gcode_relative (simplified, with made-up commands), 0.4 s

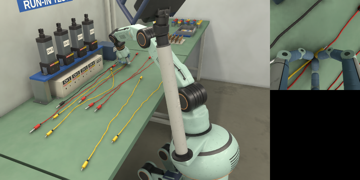R 623 -260 5, 7 -43 -90, -79 -57 21, 10, tips 0 -12 133, 14 8 131, -9 6 132. Base. Camera -434 888 631, 57 -67 -48, -77 -64 -3

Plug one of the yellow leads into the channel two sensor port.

G91 G1 X0.0 Y0.0 Z0.0 A0.0 B0.0 C0.0 S0.0
M100 (thumb) 0.0 5.7 -2.2
M100 (index) -3.6 -1.1 -2.4
M100 (middle) 5.9 -3.1 -3.6
